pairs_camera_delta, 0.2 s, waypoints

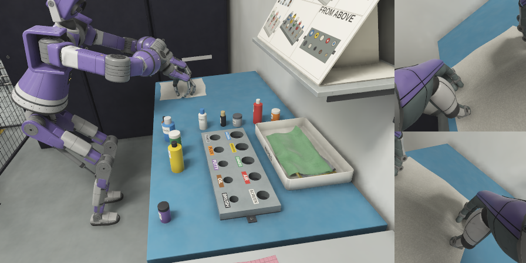R -69 -199 1449, 8 85 52, 99 -13 5, 42, tips 15 18 125, 21 66 125, 4 86 125, -13 51 122. L -89 -295 1608, 9 85 53, -99 13 -5, 44, tips 14 -17 125, 21 -76 125, 4 -77 126, -13 -52 121. Base. Camera 597, -8 -85 -52

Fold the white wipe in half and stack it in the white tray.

R: position x=+2 y=+4 z=+1 rotation rx=-0.1 ry=+0.1 rz=-0.1 grip=-16 thumb thumb_x=+2 thumb_y=+15 thumb_z=-3 index index_x=+0 index_y=-7 index_z=-2 middle middle_x=+0 middle_y=-5 middle_z=-1 ring ring_x=+0 ring_y=+19 ring_z=+0 | L: position x=+1 y=+3 z=+3 rotation rx=+0.1 ry=-0.1 rz=+0.1 grip=-22 thumb thumb_x=+1 thumb_y=-20 thumb_z=-5 index index_x=-1 index_y=+10 index_z=-2 middle middle_x=+0 middle_y=+7 middle_z=-2 ring ring_x=+0 ring_y=-19 ring_z=+0 | base forward=+0 left=+0 turn_left=+0.0
